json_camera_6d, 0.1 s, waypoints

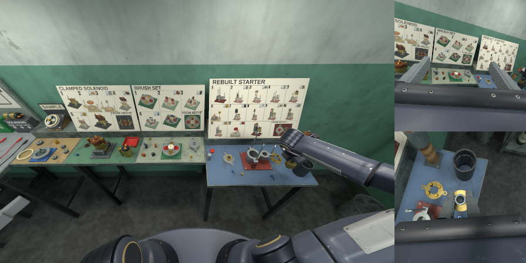R 470 130 694, 55 44 71, 34 66 -67, 19. L -385 131 285, 30 -62 72, 94 5 -34, 110. Base. Head 0 45. Camera 749, 0 -71 -71
{"right": {"position": [0.470, 0.130, 0.694], "rotation": [0.767, -0.604, -0.215, 0.335, 0.664, -0.668], "gripper": 0.019}, "left": {"position": [-0.385, 0.131, 0.285], "rotation": [-0.176, -0.779, -0.602, 0.938, 0.053, -0.342], "gripper": 0.110}, "base": [0.000, 0.000, 0.000], "head": [0.002, 0.786]}

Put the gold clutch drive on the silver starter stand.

{"right": {"position": [0.415, 0.074, 0.689], "rotation": [0.779, -0.579, -0.241, 0.297, 0.679, -0.671], "gripper": 0.000}, "left": {"position": [-0.385, 0.131, 0.285], "rotation": [-0.176, -0.779, -0.601, 0.938, 0.052, -0.343], "gripper": 0.110}, "base": [0.000, 0.000, 0.000], "head": [0.005, 0.786]}
